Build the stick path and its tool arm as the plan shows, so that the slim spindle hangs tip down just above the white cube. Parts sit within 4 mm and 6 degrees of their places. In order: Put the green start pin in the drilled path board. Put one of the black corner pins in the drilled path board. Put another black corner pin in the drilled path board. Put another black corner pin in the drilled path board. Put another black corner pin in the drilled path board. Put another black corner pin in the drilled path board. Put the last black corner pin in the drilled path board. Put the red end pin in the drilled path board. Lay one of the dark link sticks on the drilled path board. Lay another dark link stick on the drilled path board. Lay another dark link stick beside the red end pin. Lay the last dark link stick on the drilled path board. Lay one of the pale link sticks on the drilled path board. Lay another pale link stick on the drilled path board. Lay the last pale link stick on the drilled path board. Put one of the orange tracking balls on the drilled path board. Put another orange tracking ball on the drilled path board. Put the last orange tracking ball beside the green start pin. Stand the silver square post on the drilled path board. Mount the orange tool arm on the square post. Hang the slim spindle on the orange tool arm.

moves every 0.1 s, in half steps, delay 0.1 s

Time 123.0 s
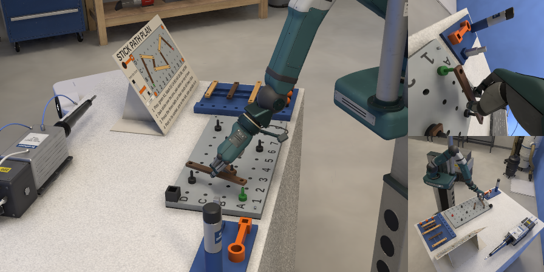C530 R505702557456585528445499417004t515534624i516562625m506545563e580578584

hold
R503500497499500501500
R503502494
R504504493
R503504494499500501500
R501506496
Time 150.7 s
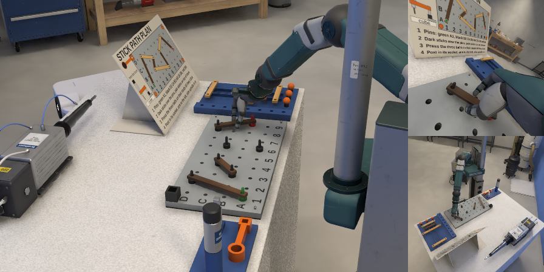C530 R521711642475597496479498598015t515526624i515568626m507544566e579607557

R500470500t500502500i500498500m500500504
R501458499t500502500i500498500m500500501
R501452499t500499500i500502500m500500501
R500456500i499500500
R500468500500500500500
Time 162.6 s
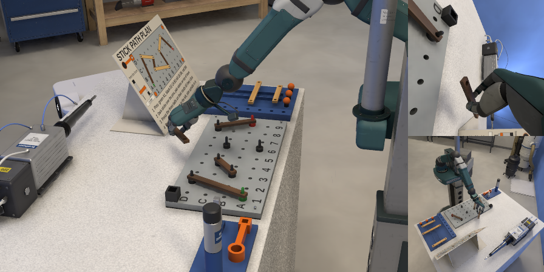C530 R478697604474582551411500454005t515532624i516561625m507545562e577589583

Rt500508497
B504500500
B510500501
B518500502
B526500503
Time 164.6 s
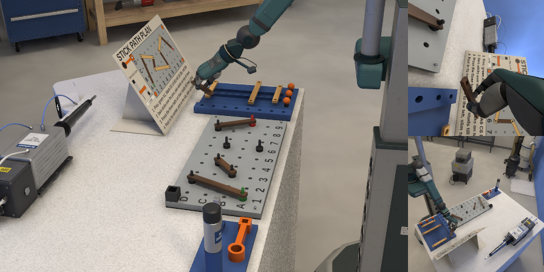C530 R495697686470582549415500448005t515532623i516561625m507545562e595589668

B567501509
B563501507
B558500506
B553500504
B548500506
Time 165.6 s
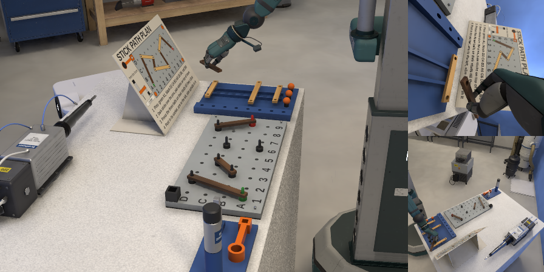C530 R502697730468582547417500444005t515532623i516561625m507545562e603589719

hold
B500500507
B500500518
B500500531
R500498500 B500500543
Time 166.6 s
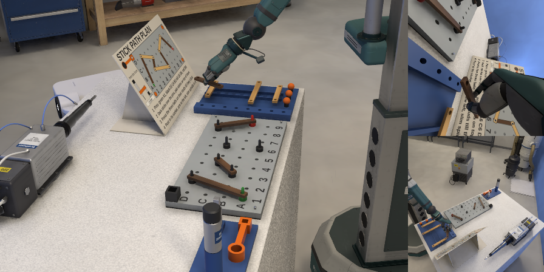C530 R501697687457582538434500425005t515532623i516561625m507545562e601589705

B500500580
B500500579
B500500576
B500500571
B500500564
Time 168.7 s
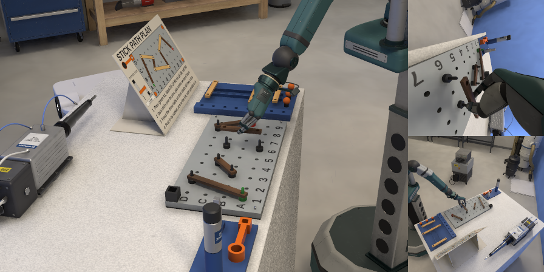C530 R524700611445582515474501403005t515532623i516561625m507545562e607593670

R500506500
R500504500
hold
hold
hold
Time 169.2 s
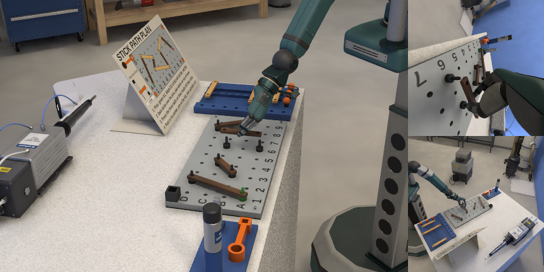C530 R524702611445582515474501403005t515532623i516561625m507545562e606594669

hold
hold
R501498499
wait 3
R501500499
R504502496499500501500
R507502493
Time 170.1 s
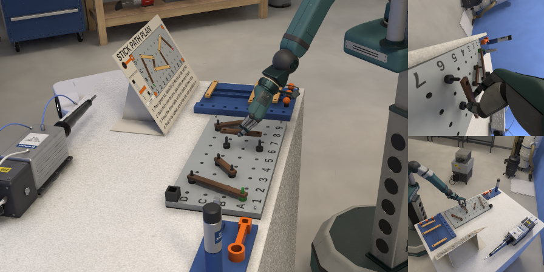C530 R525702610445582515474501403005t515532623i516561625m507545562e607594669

R507502493499498501500
R504500493
R504502493
R504506496
R501508499
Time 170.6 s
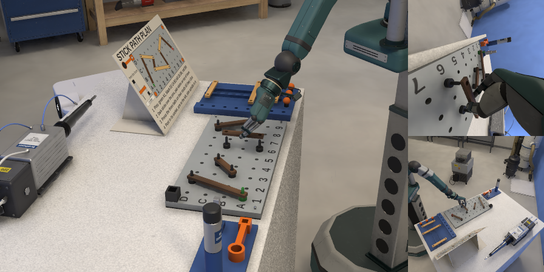C530 R526703608444582514475499403005t515532623i516561625m507545562e607594668

R500508500
R500508500
R501508501
R501508501
R500508500
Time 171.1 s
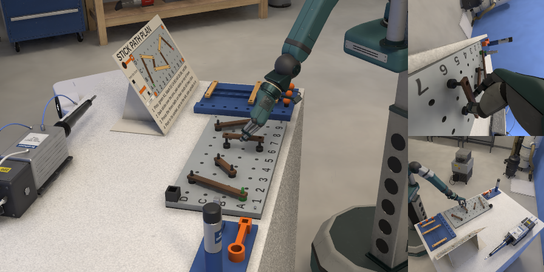C530 R526705608444582514475499403005t515532623i516561625m507545562e606596668

R500508500
hold
hold
hold
R500508500
R500518500
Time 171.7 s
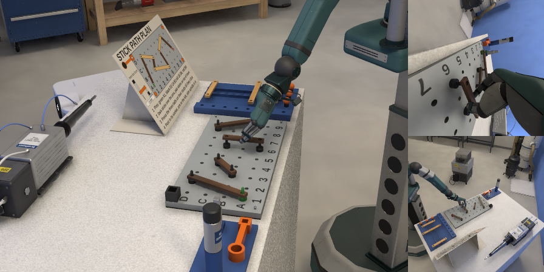C530 R526706608444582514475499403005t515532623i516561625m507545562e606597667

R500522500
R501518501t501506499i501493498
R501510501t500502500i500498500
Rt500499500i500501500
Rt500497500i500503500
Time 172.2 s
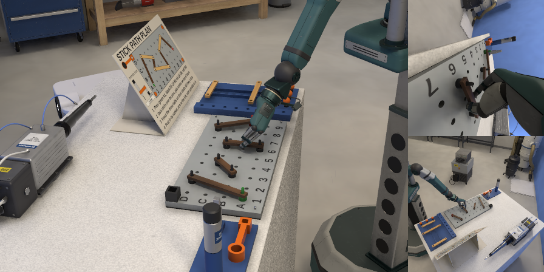C530 R526711608444582514475499403006t515532624i515561625m507545562e605600667

Rt500496500i500504500
Ri500503500
Ri500503500m500500502
Ri500502500m500498507
R500496500t501499500i500502500m500499509
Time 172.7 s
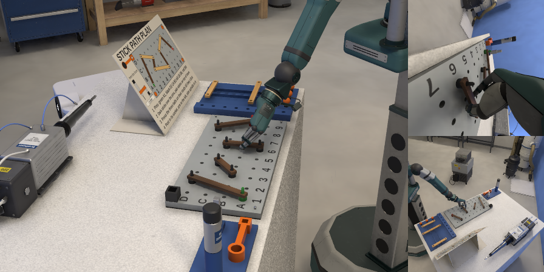C530 R526711608444582514475499403012t515528624i515565625m507545563e605600667

R500478500
R501456501t500499500m499500505
R506440517496506496500
R513442536491514492500m500500502
R518460557490520488500t500504500i500496499
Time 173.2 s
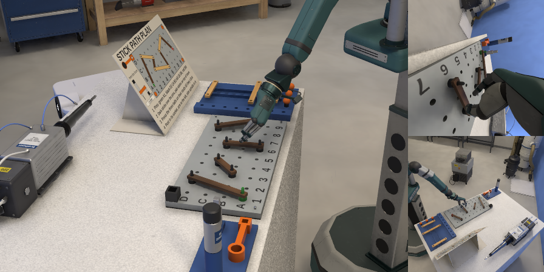C530 R526703609445583514474499404013t515527624i516568625m506543573e607594669

R524484571487526485500t500501500i500498500
R526498578484530482500t500502500i500497500
R526500581484532482500t500498500i500502500
R525498580485532484500t500503499i500497499
R525498580485532484500t500499500i500501500
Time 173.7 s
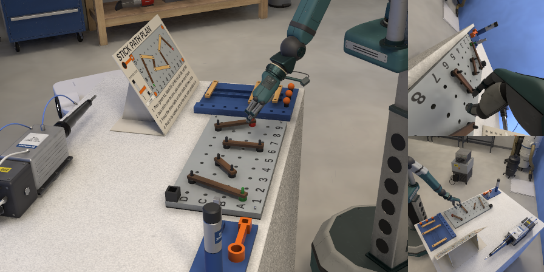C530 R533698627460591513451491413010t515529624i516565625m507543574e610582677

R525498580485532484500t500503500i500497500
R526500578484532485500t501506499i501494499m500500497
R524500577485532486500t501509498i501491498
R524500577485532486500t499497501i499503501m499500501
R523500575485532486500t499494502
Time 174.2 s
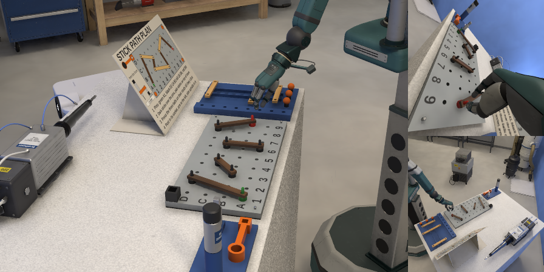C530 R540698645475596509429488430004t516533623i516561624m507544572e612575686

R523498575484532488500
R523498575484534488500m500500501
R524500574485534489500t500499500
R523500573485532489500
R523500573485534489500
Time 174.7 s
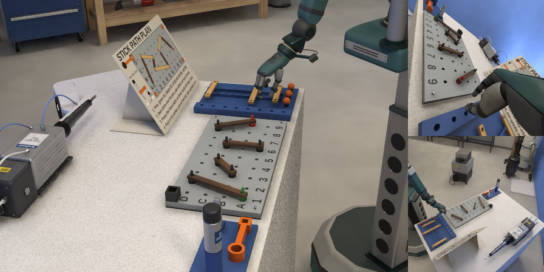C530 R547698663487599500411489456010t515529625i515565626m506543574e614570695

R523500573484534491500
R524500571486534492500
R523500570486534492500
R523502570486534492500
R524504568486534492500
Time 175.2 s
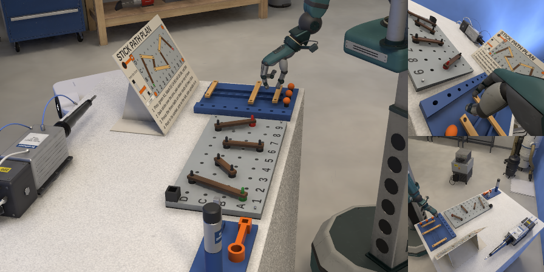C530 R554698682494599487401493490011t515528625i515565626m506543574e616566703

R523506567487534493500
R520512561488532495500
R519520553490528496500
R514528538493520496500
R505530524496512499500
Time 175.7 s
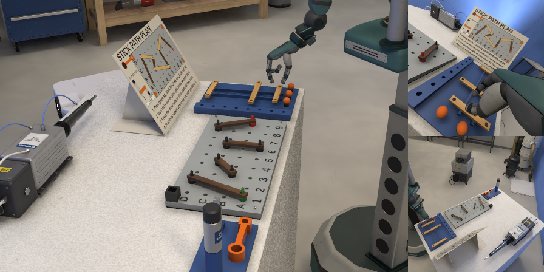C530 R560701697494597477402499520011t515528625i515565626m506543574e615566710

R502526513
R500520506
R500512503
R501506501
hold
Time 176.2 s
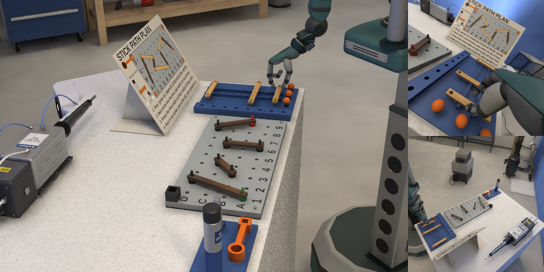C530 R561707700494597475403500525011t515528625i515565626m506543574e610570711

hold
R500500500
hold
R500502500
R497512500
R496524502
R496530502
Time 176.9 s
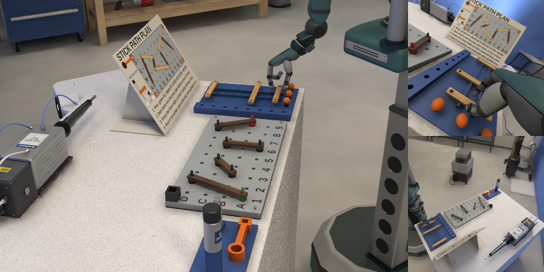C530 R561709700493597475403500525011t515528625i515565626m506543574e608571711

R499528501
R501518501
hold
R500502500
Rt500505500i500494500
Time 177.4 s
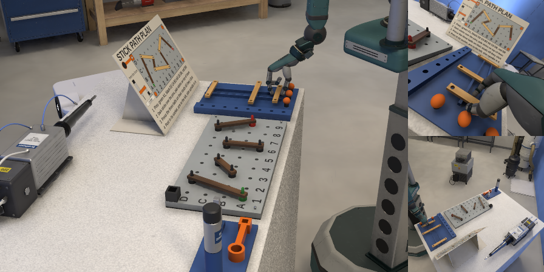C530 R560713701493597475403500525010t515529624i515565626m506543574e604576711

hold
R501500501t500505500i501493500
Rt500502499i500497499
Rt500506498i501493497m500500499
Rt501510497i502490496m500500497
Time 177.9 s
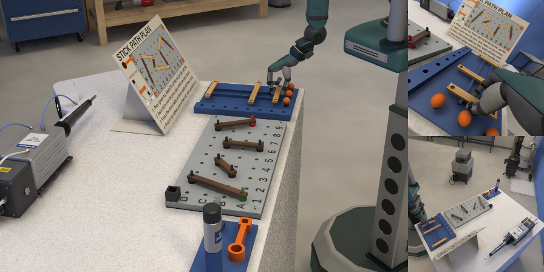C530 R560714701493597475403500525006t515531625i515561626m506543574e603576711

Rt501512497i502489497
Rm500500497
Rm500500497
Rm500500497
hold
R500496500m500500497
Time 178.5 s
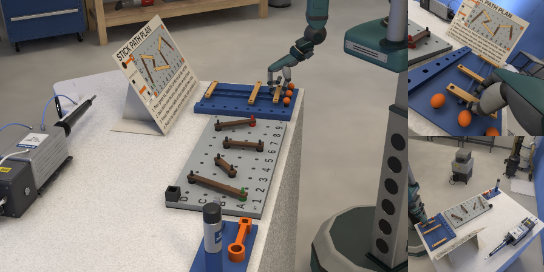C530 R560714701493597475403500525005t515532624i516560626m506544570e603576711

R500478500
R497456494500498500500
R486438477500494500500m500500497
R471432454501488499500
R452444431501482499500
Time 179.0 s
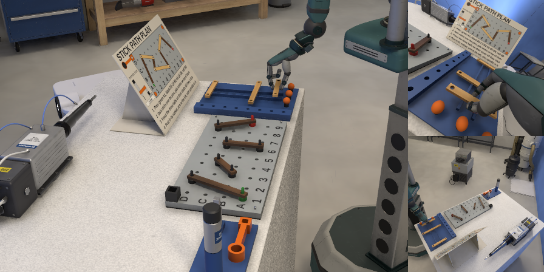C530 R559706699494597475403500523005t515532624i516560626m506544566e610570710

R441464413501480501500t502510497m500501498
R438482405501480501500
R437492404500480500500
R438496402500482500500
R438498402501482501500
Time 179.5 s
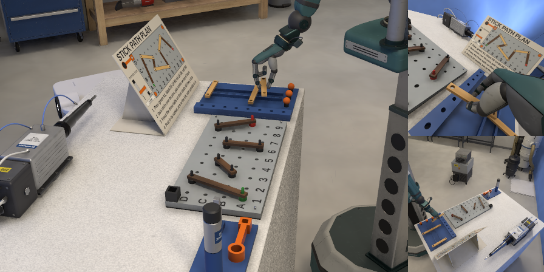C530 R544697678498597476400500506005t516532624i516560626m506545563e613568702

R438500402501482501500
R437500404500484503500
R437500404500486503500
R437500404500486503500
R437500404500488503500
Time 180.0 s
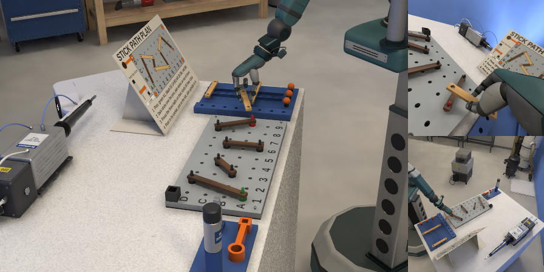C530 R528697653501597477400499491005t516532624i516560626m506545563e607578692

R438500405500488503500
R444500413501490501500
R452504426500492500500
R465512449499494501500
R480520468
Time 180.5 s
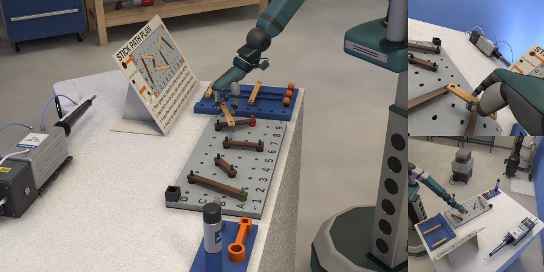C530 R514697632504598479402499481005t516532624i516560626m506545563e600592682

R491520486
R497516497
R500510500
R501508501
hold
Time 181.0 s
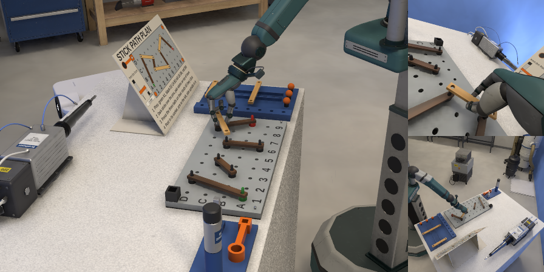C530 R510701626503598478402499479005t516532624i516560626m506545563e598598679

hold
hold
R499502501499500501500
R499504501
R500508503
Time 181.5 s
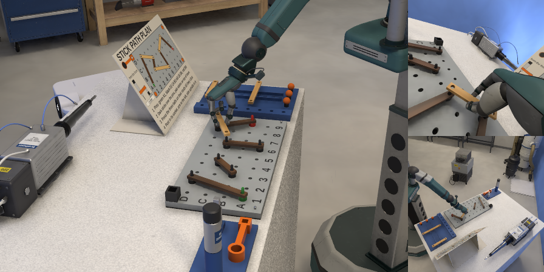C530 R510702626503598478402498479005t516532624i516560626m506545563e598598679

R501510501
R500512500
R500510500
R500510500
R501510501
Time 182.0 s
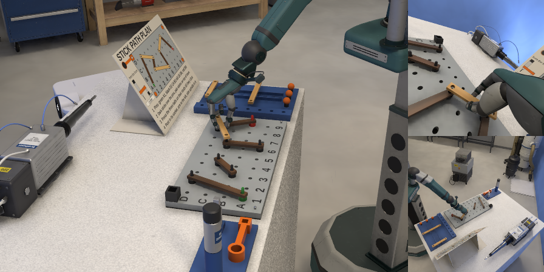C530 R510705626502598478402498479005t516532624i516560626m506545563e597600679

R500510500
R500508500
R500504500
hold
hold
R501506501
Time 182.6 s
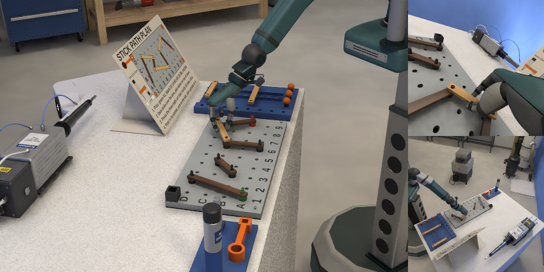C530 R510707626502598478402498479005t516532624i516560626m506545563e596601679

R501512501t501508498i501492498
R500510500t500503499i500497499
R500504500t500499500i500501500
Rt500497500i500503500
Rt500495500i500505500
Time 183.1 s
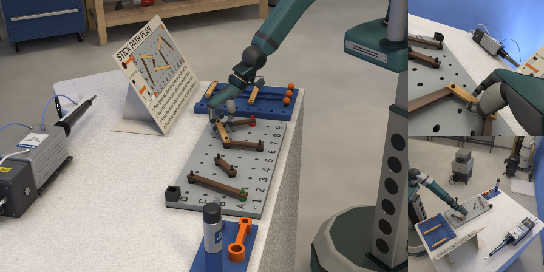C530 R510709626502597478402498479006t516531624i516561626m506545563e596602679

Rt500493500i500507499m500498503
Rt499496500i499505499m500498505
Rm500499508
R500496500t500501500
R500476500t500501500i500499500m500500502
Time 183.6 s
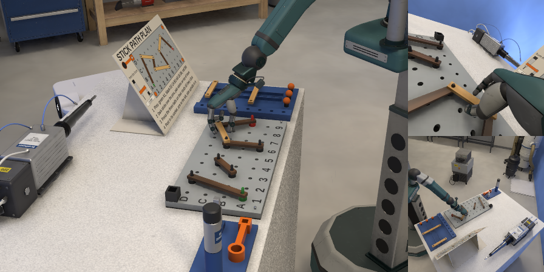C530 R510709626502598478402498479015t515525624i515569625m506543569e596602679

R500456506t500503500i500497500m500501504
R498450531501504501500t500505499m500500503
R497456562501508501500t500502500
R494474589501512499500t500504499i500497499
R490490605501514499500t500499500i500501500
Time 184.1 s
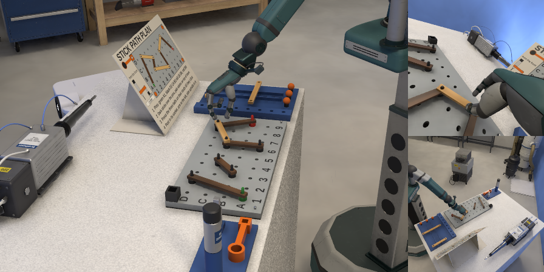C530 R509700632501598478402497482010t515529624i515566625m506543573e598594682

R491498614503516500500t500503499i500497499
R489498615503516500500t500506499i501494499m500500498
R491500616503516497500t500509498i501491498m500500497
R491500616503516497500t501507498m500500497
R491500616503516500500t500494502i499505502m500500502
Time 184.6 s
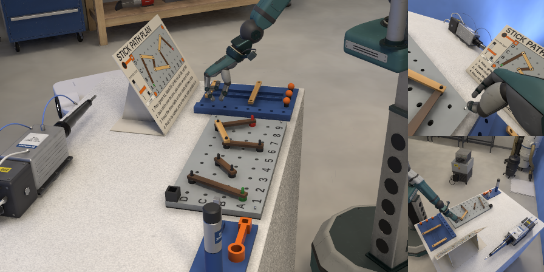C530 R507698663499598480400499498000t515536623i516559623m507543571e598588695

R489498618503518500500m500500502
R491500619503518497500t499492502m500500502
R492502618503518497500m500501502
R491500616501518499500
R491500614503518500500
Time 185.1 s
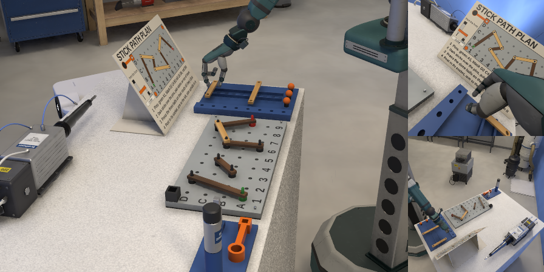C530 R504699693497598482401500514010t515529624i515565626m507543574e597585707

R492510604503516500500
R494522589501512499500
R495530561501508499500
R497532533
R499526513501502501500
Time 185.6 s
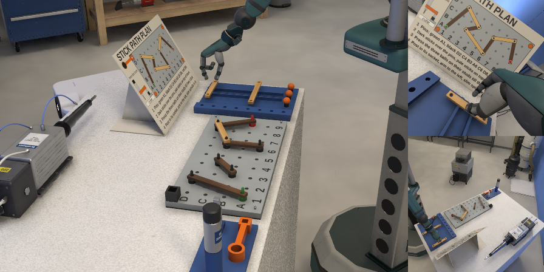C530 R502702714496599484403500524010t515529624i515565626m507544574e595588717

R500518506
R500510503
R501506501500500500500
hold
R500502500
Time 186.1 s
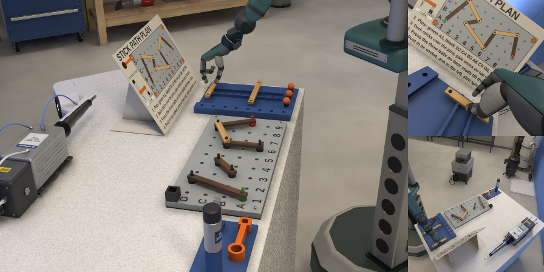C530 R502707716496599484403500525010t515529624i515565626m507544574e593590718

hold
hold
R500512500
R500524500
R500530500
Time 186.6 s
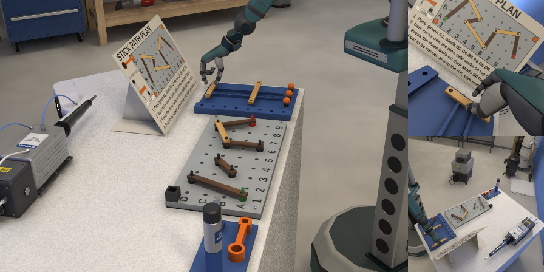C530 R502708716496599484403500525010t515529624i515565626m507544574e592591718

R500526500
R501516501
R500506500
R500502500
hold
